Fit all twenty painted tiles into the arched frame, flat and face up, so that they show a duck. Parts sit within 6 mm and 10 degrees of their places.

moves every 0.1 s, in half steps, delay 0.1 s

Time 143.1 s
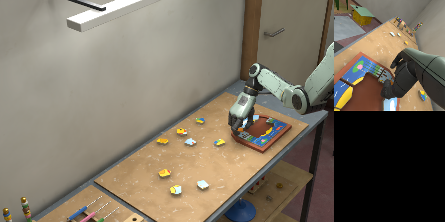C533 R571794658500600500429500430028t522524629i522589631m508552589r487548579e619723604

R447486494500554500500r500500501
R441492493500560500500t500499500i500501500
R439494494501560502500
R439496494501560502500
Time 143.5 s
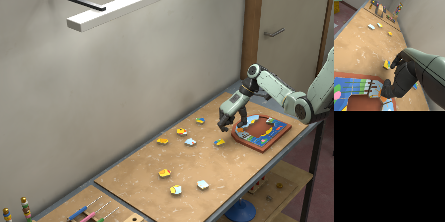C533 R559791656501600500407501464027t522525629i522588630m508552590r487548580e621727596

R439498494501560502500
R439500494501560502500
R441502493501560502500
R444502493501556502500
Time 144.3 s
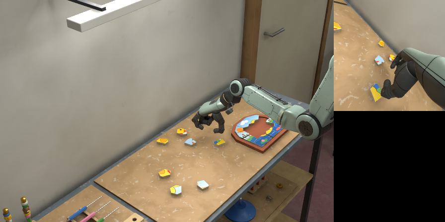C533 R534791654501600499412501547027t522524629i522588630m508552590r487548580e619732580

R453504496501546502500
R453506496501546502500
R459510494503540500500
R466514497503532500500
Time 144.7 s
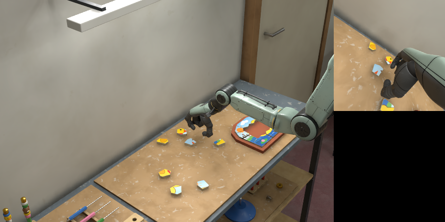C533 R524792653500600500433500575027t522524629i522588630m508552590r487548580e614731578

R479512498500520500500
R492506499500508500500
hold
hold
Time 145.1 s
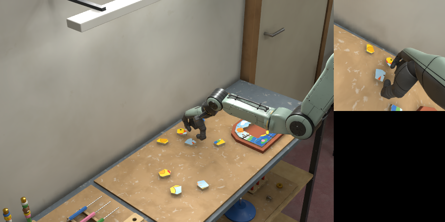C533 R520795653500600500443500582027t522524629i522588630m508552590r487548580e610730579

R489508491
R478518483
R480524485
R488524489
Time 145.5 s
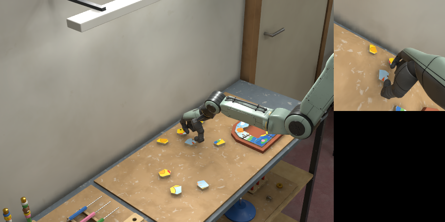C533 R517797650500600500443500582027t522524629i522588630m508552590r487548580e608730579

R495522496
R500518500t500502500i500498500
R500512500t500505500i500495500
R500506500t500505500
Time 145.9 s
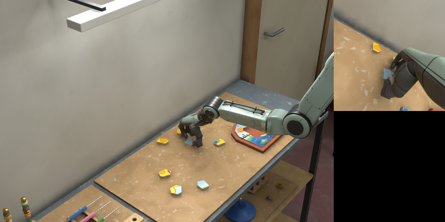C533 R516802649500600500443500582026t522525629i522587630m508552590r487548580e607729579

Rt500504499i501495500
Ri501495500
Rt500501500i500498500
Rt500500499m500500499r500500499
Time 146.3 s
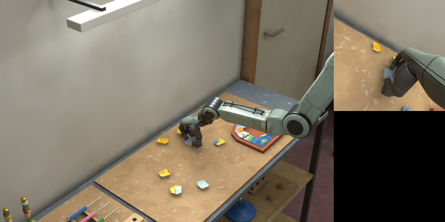C533 R516802649500600500443500582020t522528629i523582631m508552590r487548580e607729579

Rt500503499i500497498m500500497r500500497
Rt500504499i501495498m500499496r500500496
Rt500504499m500500496
R500496500t500506498i501493498m500500496r500500496
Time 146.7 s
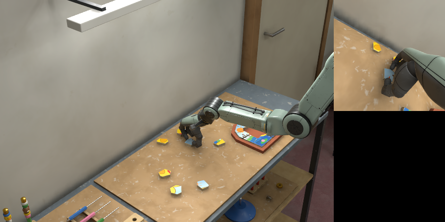C533 R516802649500600500443500582019t522529629i523582630m508552587r487548577e607729579

R500490500m500500496
R500480500m500500496r500500497
R504472502500502500500m500500496r500501497
R522466511500510500500
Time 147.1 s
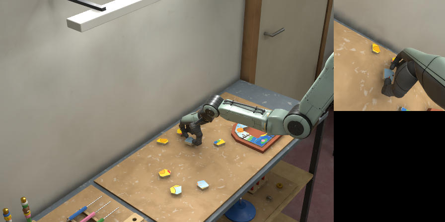C533 R516799649500600500443500582019t522529629i523582631m508552582r487548573e607729579

R548468523500520500500m500500496r500501497
R580478537500532500500
R599486547499542498500m500501497r500501497
R609492550499546498500
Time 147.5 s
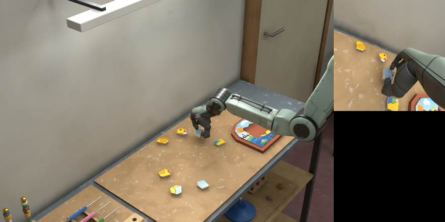C533 R530793656500600500460500592019t522529629i523582631m508552577r487550569e613731577

R610496552500548500500
R610498552502548499500m500501499r499502499
R610500552500546497500
R610500552500546497500
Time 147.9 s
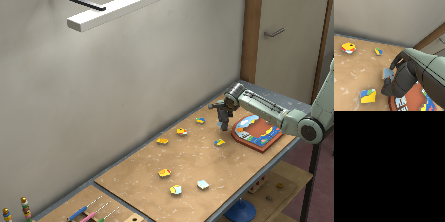C533 R554792667499600500495500600020t522529629i523582631m508554576r486551567e620733575

R610502552500546497500
R610502552500546497500
R610502552500548497500
R607504552500546497500
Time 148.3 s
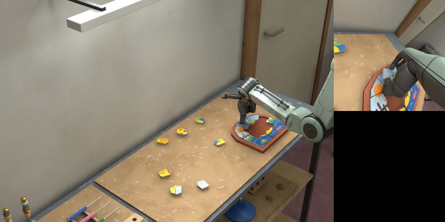C533 R578792678499600500530501596020t522529629i523582631m508554575r486552567e623733577

R603506549500542497500
R582508540502534499500
R557512526502526499500
R529508514500514497500
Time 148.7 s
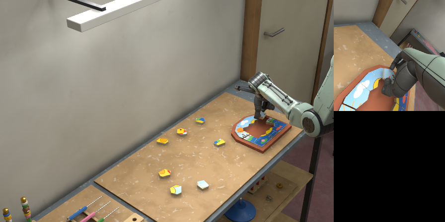C533 R598794687499600500556501583020t522529629i523582631m508554575r486552567e624732582

hold
hold
hold
R500504500
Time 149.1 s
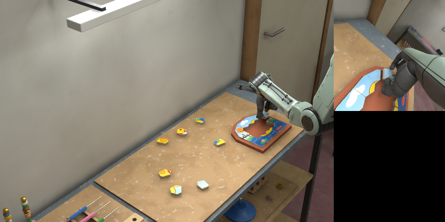C533 R600794688500600500559500581020t522529629i523582631m508554575r486552567e624732584

R498508501500498500500
R498512501
R500514500
R500514500
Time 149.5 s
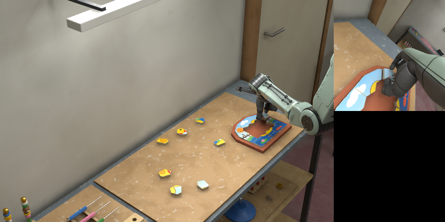C533 R600797689500600500558500581020t522529629i523582631m508554575r486552567e624732584

R500512500
R501508502
R500506503
R500502503
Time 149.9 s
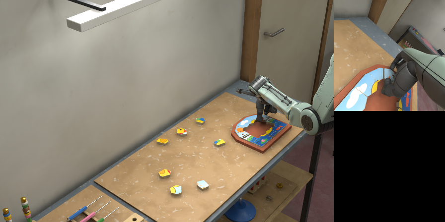C533 R600799689500600500558500581020t522529629i523582631m508554575r486552567e624731585

R501500502t500504499i501494498
R501500502t500501499i500498499
Rt500499500i500501500
hold
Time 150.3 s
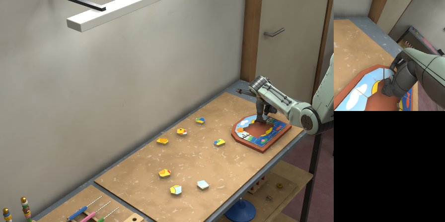C533 R601799689500600500558500581020t522529629i523582631m508554575r486552567e624731585

Rt500499500i500502500
Rt500497500i499504500m500499505r500498504
Rm500498508r501497507
Rm500499510r501497508
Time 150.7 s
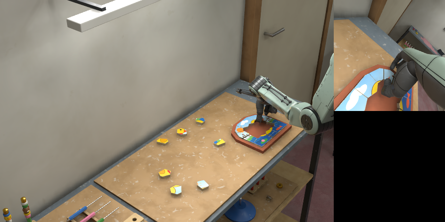C533 R601799689500600500558500581024t522527629i522585631m508553578r486551569e624731585

Rm500500507r501498508
Rm500500506
hold
Rr500500502
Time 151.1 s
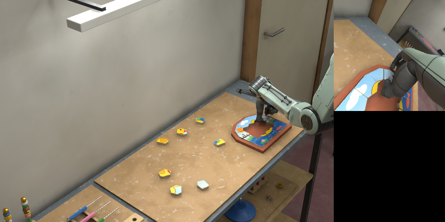C533 R601799689500600500558500581025t522526629i522587631m508552588r487548578e624731585

hold
R500498500
R500486500
R496474501500498500500t500499500i500501500
R474470498500492500500
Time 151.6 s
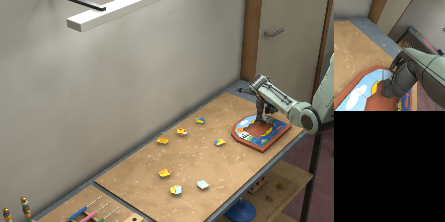C533 R600797689500600500558500581025t522525629i522587631m508552589r487548580e624731585

R448472500500482500500
R415478501500472500500
R389486502500464500500
R379492502500460500500
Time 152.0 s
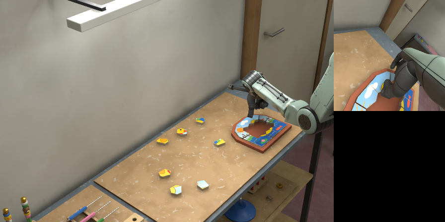C533 R586792689500600500544500590026t522525629i522588631m508552589r487548580e621731586

R378496500500460500500
R380500499500460503500
R381504501500460503500
R382506502500460503500
